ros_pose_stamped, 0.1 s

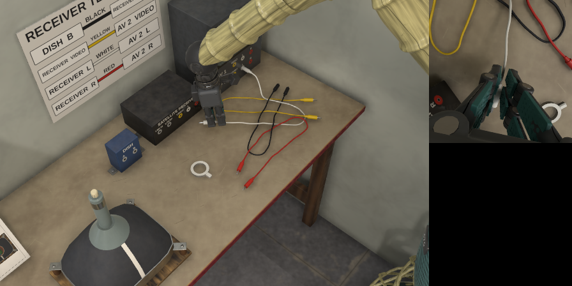R 755 -306 68, -11 -4 -99, -30 95 -1, 10. Base. Camera 465 620 1119, 20 -61 -77, -96 -27 -3
pose: {position: {x: 0.7550, y: -0.3062, z: 0.0679}, orientation: {x: 0.153, y: -0.986, z: 0.013, w: 0.058}}
gripper: {position: 0.0104}
base: {forward: 0.0000, left: 0.0000, turn_left: 0.000}

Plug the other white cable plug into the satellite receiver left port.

pose: {position: {x: 0.7617, y: -0.3079, z: 0.0706}, orientation: {x: -0.008, y: -0.998, z: 0.000, w: 0.065}}
gripper: {position: 0.0000}
